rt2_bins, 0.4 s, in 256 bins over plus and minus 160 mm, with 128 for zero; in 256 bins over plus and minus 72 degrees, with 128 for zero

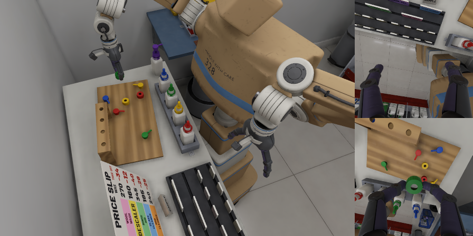R 379 -309 1108, 1 7 -100, -11 -99 -7, 29, tips 0 -23 146, 0 23 146. L 248 289 1205, 0 0 -100, 0 -100 0, 126, tips 0 75 146, 0 -74 147. Base. Camera 608 443 1876, -32 -46 -83, -82 57 0

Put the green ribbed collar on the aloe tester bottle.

0 104 139 135 126 126 180 225 128 128 128 128 128 128 128 128 128 128 128 128 0 128 128 128 128 128 128 128 128 128
